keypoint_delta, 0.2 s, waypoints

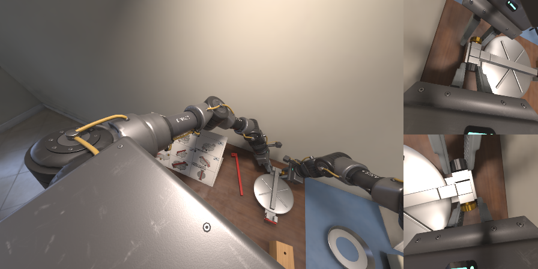R 447 726 292, -18 96 23, 41 -14 90, 30. L 374 699 320, 50 77 -40, -40 -20 -89, 25. Base. Camera 749, 0 78 62, 100 0 0

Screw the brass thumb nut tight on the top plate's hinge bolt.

R500472500500501500499501500 L500500500509504521490494477 B500500500
